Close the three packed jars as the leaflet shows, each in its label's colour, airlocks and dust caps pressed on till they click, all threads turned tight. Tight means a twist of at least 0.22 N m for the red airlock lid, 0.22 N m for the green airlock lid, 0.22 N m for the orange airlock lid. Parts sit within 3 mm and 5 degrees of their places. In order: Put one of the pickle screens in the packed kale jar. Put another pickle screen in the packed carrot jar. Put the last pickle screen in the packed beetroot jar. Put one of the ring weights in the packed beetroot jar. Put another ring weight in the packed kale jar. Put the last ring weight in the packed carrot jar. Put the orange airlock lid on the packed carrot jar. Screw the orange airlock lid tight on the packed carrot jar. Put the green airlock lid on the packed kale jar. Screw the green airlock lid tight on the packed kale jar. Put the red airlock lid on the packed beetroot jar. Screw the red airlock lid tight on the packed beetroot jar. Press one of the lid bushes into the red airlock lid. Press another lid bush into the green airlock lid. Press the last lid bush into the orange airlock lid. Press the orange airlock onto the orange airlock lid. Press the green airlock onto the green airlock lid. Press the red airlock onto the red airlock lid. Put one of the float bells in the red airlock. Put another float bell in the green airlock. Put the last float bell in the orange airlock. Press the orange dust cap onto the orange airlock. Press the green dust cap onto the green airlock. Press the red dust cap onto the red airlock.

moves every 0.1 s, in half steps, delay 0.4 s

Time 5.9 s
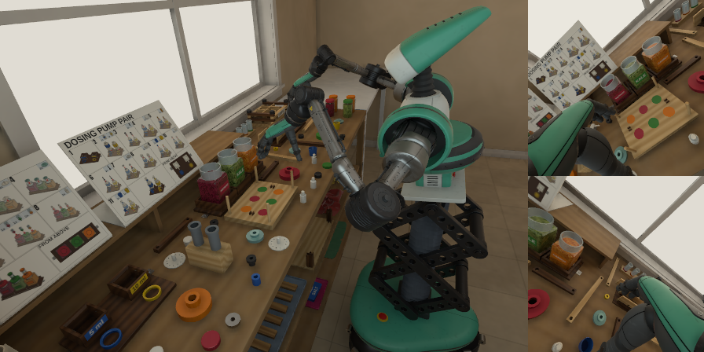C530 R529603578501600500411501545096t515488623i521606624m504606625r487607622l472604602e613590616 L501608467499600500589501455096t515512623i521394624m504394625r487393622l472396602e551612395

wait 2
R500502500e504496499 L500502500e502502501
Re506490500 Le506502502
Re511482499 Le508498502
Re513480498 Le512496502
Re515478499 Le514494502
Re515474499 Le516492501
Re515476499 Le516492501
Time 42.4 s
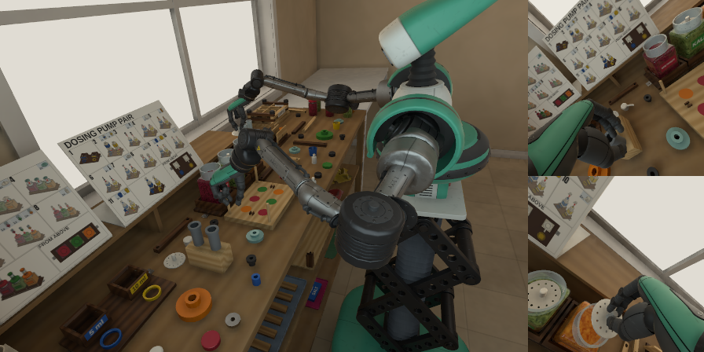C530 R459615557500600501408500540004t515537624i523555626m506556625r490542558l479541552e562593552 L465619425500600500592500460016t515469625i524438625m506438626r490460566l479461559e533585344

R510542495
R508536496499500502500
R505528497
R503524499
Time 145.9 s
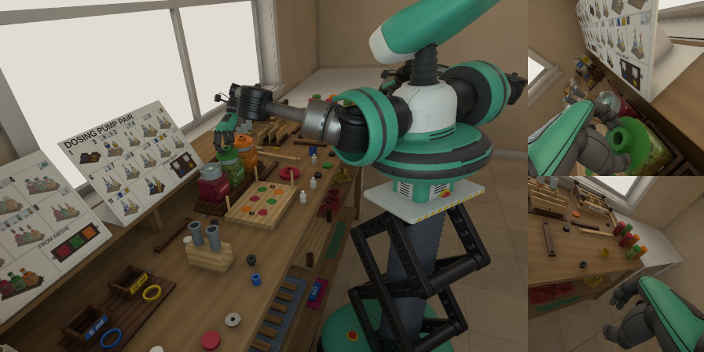C530 R623619589500600499473501596032t516523625i523570626m506570626r490540566l478539560e704591526 L448624529500600499552501585047t515484625i524423625m506423625r490460566l479461560e486567471

Lt500498500i500501500m500502500
Lt500494500i500505500m500505500
L501500498
Lt499495500i500505500m500505500
L500500500t499495500i500504500m500505500
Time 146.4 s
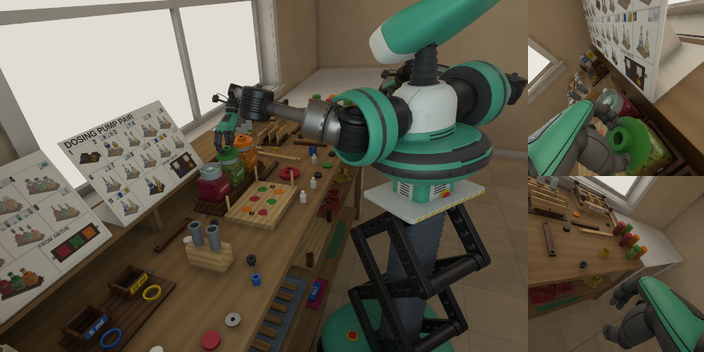C530 R623619589500600499473501596032t516523625i523570626m506570626r490540566l478539560e704591526 L448624529500600499549501587046t515484625i524423625m506423625r490460566l479461560e486567471

Li500504500m501505500
Lt500501500i500504500m501502500
L500502500503504499500t501494499i499502500m500503499
L500502500503520499500t502482496i499507499m499508497r500500498l501499498
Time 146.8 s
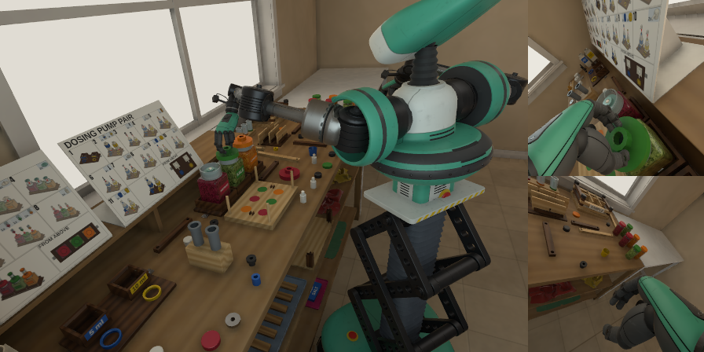C530 R623619589500600499473501596032t516523625i523570626m506570626r490540566l478539560e704591526 L448624529500600499549501587035t515479625i524428625m506429625r490460566l479461560e486567471

L500502500500542500500t502472491i498511497m499513495r500500497
L500502500500568500500t502471490i499513496m500514495l501500497e476478444
L499502497501588498500t502471491i499515496m500515495r500500497l501500497
L499502497501598498500r500500497
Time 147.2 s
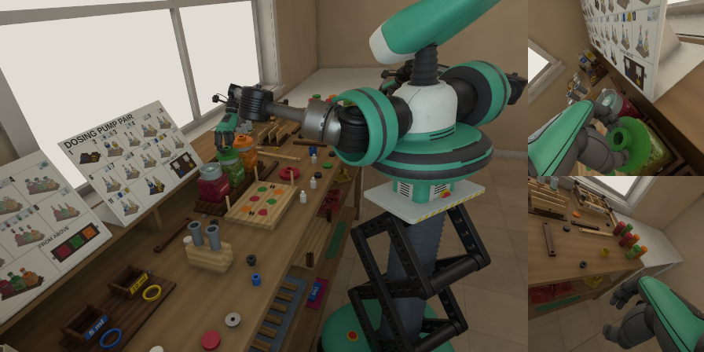C530 R623619589500600499473501596032t516523625i523570626m506570626r490540566l478539560e704591526 L448625529500600500551500586033t515478625i524430626m506431626r490460566l479461560e486567471

L498502499501600498500t501472491r500500497l500500498
L500502500501600498500m500514495r500500497l500500498e477506409
L500504500501600498500
L502504501503600499500r500499497l500499498
